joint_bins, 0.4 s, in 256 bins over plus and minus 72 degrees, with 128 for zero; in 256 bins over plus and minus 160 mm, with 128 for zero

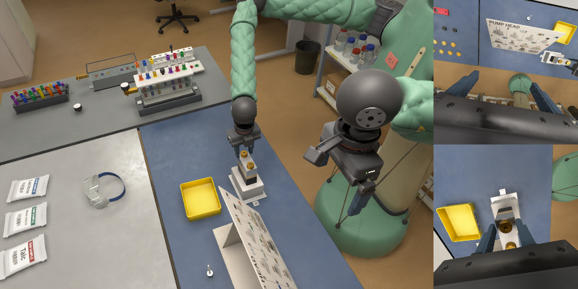R joints 103 20 -112 96 100 -72 157, 770 55 979, 0 0 -100, -100 -10 0, 42. L joints 142 60 -125 94 114 -100 28, 729 503 1353, 0 0 -100, 0 -100 0, 110. Torso joints 692. Camera 1017 800 1863, -13 -67 -73, -96 26 -6

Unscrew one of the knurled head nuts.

128 128 128 128 128 129 128 0 128 128 128 128 128 128 128 255 128
